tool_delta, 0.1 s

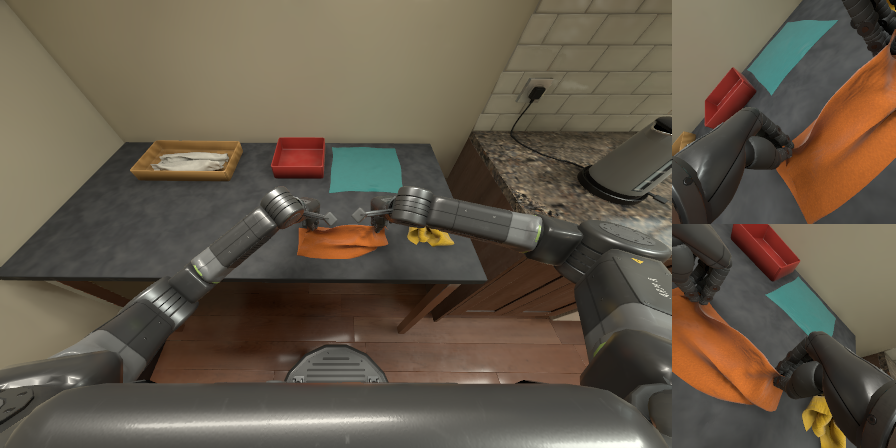R 119 530 394, 0 100 0, -17 0 99, 0, tips 15 35 125, 22 49 125, 3 51 126, -13 48 122, -28 49 109. L -72 559 414, 0 100 0, -27 0 -96, 0, tips 14 -44 124, 22 -53 126, 3 -50 125, -13 -47 121, -28 -48 109. Base. Head 0 53. Camera 593, 0 80 60, 100 0 0

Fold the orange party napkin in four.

R500500500t505538481i496479490m501489494r500499499l500500500 L499503486500500497500t505466481i497524489m502510494r500500500l500500500 B500500500
